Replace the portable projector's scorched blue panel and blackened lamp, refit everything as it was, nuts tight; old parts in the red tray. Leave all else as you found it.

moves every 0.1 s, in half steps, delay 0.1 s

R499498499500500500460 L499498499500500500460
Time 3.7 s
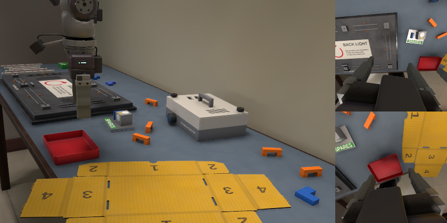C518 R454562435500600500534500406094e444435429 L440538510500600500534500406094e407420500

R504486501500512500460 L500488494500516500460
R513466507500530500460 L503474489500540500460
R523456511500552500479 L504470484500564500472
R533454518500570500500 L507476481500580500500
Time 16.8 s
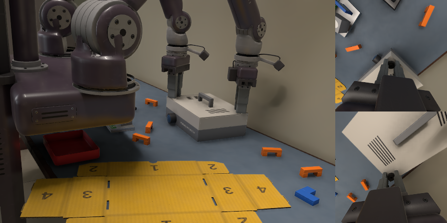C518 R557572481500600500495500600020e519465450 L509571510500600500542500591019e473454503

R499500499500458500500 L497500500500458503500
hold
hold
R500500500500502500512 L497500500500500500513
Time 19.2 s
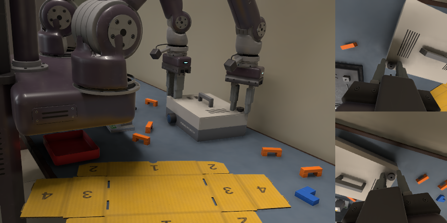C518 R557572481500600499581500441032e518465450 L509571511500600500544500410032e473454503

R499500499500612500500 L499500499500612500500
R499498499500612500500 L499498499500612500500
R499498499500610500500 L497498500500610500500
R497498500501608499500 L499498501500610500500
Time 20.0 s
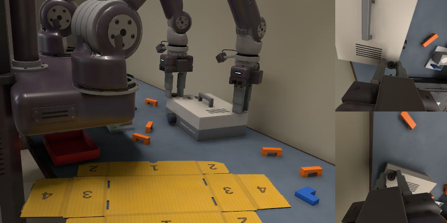C518 R557572481500600499433499426032e518465450 L509571511499600500406499466032e473455503

R497498500500610500500 L499498499500610500500
R499498499501610499500 L499498499499610499500
R499498499501610499500 L500498500499610499500
R499498499500604500500 L499500501501602499500
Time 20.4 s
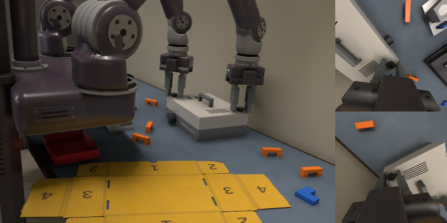C518 R557572480500600500400500501032e518465450 L509571510499600499412500547032e473455503

R499498501500564500500 L497500500501564499500
R499498501500522500500 L499498499500522500500
R499498499
hold
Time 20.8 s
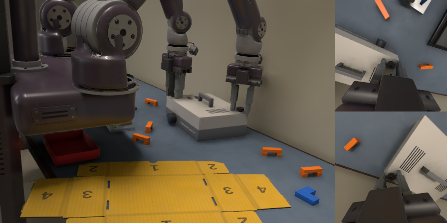C518 R557572481500600500408500539032e518465450 L509571511499600500437500577032e473455503

R499498499500498500468 L499498499500500500468
hold
hold
hold
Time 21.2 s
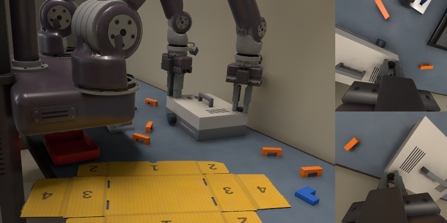C518 R557572481500600499408500539020e519465450 L509571511499600500437499577018e473455503

R499498499500494500500 L499498499499492499500
R499498499500454500500 L499498499500452500500
R499498499500412500500 L499498499500412500500
R499498499500392500500e504496504 L499498499500392500500e500500500
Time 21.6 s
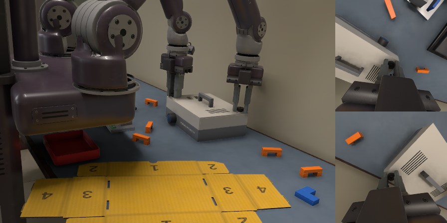C518 R557572481500600499401500516020e518465450 L509571511499600500420500560018e473455503

R499498499500390500500 L499498499500390500500
R499498499500390500500 L499498499500390500500
R499498499500388500500 L499498499500388500500
R499498499500390500500 L499498499500390500500
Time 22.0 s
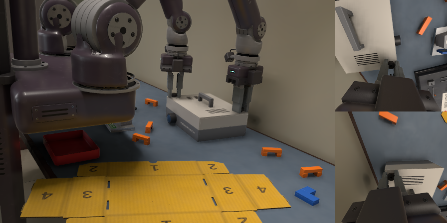C518 R557572481500600499422499437020e519464450 L509571511500600499402499481018e473455503

R499498499500390500500 L500498500500390500500
R499498499500390500500 L500498500501390501500
R499498499500388500500 L500498500501388501500
R499498499500388500500 L500498500501390501500
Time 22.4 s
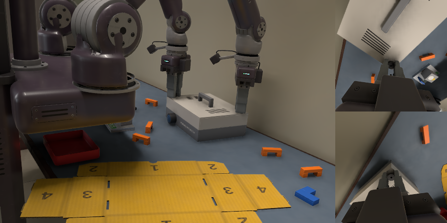C518 R557571481500600499495499400020e519464450 L509571510500600499449499414018e473454503

R499498499500390500500 L500498500501390501500
R499498499500388500500 L500498500500388500500
R499498499500388500500 L500498500500388500500
R499498499500390500500 L501498501499390501500
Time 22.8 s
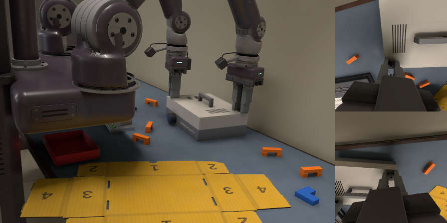C518 R557571481500600499571500429020e519464450 L509571510500600500529500404018e473454503

R499498499500390500500 L501498501499390501500
R499498499500390500500 L501498501500390500500
R499498499500390500500 L501498501500390500500
R499498499500390500500 L500498503500390500500
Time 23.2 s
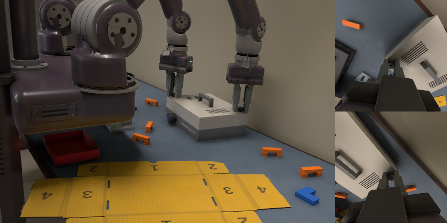C518 R557571481500600500600500505020e519464450 L509571510500600500591500458018e473455503

R499498499500388500500 L500498503500388500500
R499498499500388500500 L500498503500388500500
R499498499499388499500 L499498501500388500500
R499498499499390499500 L499498501500390500500
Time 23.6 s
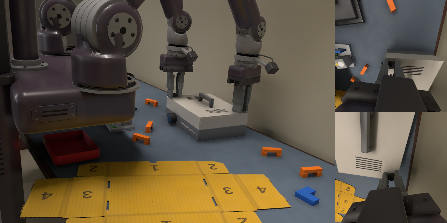C518 R557571481500600500563500578020e519464450 L509571510500600500592500540018e473455503

R499498499499390499500 L499498501500390500500
R499498499499388499500 L499498501500390500500
R499498499499396499500 L499498501500396500500
R499498499499436499500 L499498501500436500500
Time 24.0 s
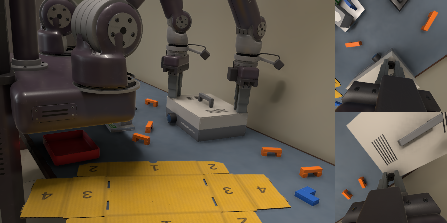C518 R557571481500600500485500599020e519464450 L509571510500600500533500594018e473454503

hold
hold
L499498501500500500500
hold
R499498499499500499512 L497498500500500500513
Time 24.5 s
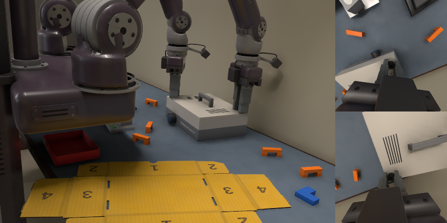C518 R557571481500600500467500594020e519464450 L509571510500600500514500599018e473454503

hold
hold
hold
R500498500500508500500 L500500500500510500500
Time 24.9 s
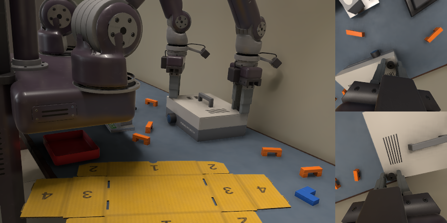C518 R557571481500600499466501594032e519464450 L509571510500600500514500599031e473454503

R500498500500546500500 L500500500500548500500
R499500499500588500500 L499498499500588500500
R497500500500608500500 L497498500500608500500
R497498500501610499500 L497498500500610500500
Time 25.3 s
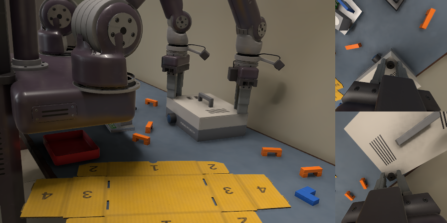C518 R557572481500600499510501599032e519465450 L509571511500600500556500583031e473455503

R499498499500612500500 L499498499500610500500
R499498499500610500500 L499498499500610500500
R500498500500610500500 L499500499500610500500
R499498499500610500500 L499500499500612500500
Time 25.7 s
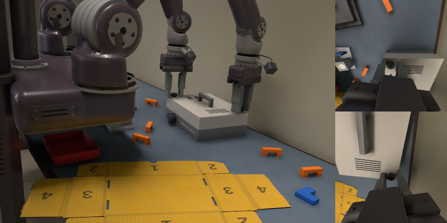C518 R557572481500600499581500559032e519465450 L509571511499600500599501515031e473455503

R499498499500612500500 L499498499500612500500
R497498500500612500500 L497498500500610500500
R497498500500610500500 L497498500500610500500
R499498499500610500500 L500498500500610500500
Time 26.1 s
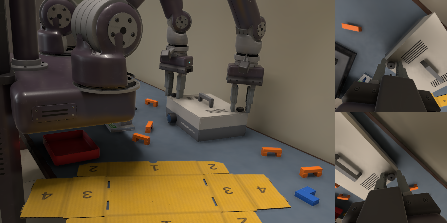C518 R557571481500600499598500479032e519465450 L509571510500600500577500436031e473455503

R500498500500610500500 L500498500500612500500
R500498500500610500500 L499498499500612500500
R499498499500610500500 L499498499500610500500
R499498499500612500500 L499498499500610500500
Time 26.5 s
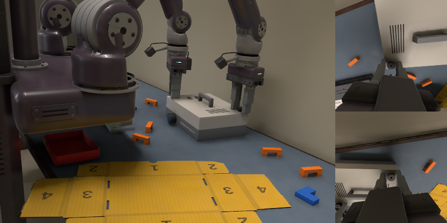C518 R557571481500600499550500413032e519465450 L509571510500600500503500400031e473455503

R499498499500610500500 L497500500500610500500
R497498500500612500500 L497500500500612500500
R497498500501610499500 L499498499500610500500
R499498499501610499500 L500498500500610500500
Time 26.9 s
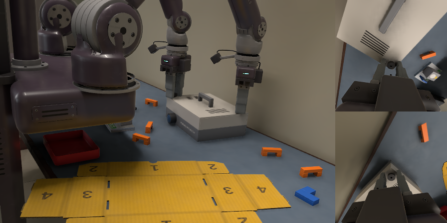C518 R557571481500600499469499405032e519465450 L509571511500600500428499431031e473455503

R499498499500610500500 L500498500500610500500
R499498499500612500500 L499498499500610500500
R500498500500610500500 L499498499500610500500
R499498499500610500500 L497498500499612499500
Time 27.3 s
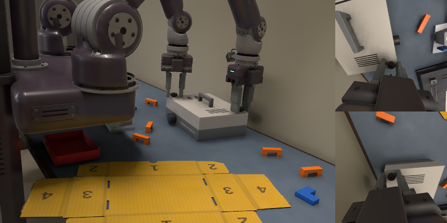C518 R557571481500600499408500460032e518465450 L509571510499600500400499507031e473455503

R497498500500610500500 L499498499499610499500
R497498500500604500500 L499498499501602499500
R500498500499564499500 L500498500501564499500
L499498499500522500500
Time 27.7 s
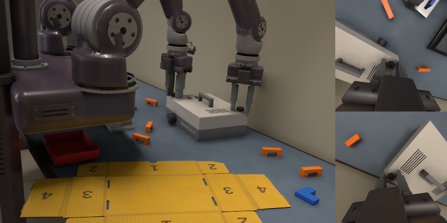C518 R557571481499600499406500535032e519465450 L509571510500600500433500575031e473455503

R497498500501502499500
hold
R499498499
hold
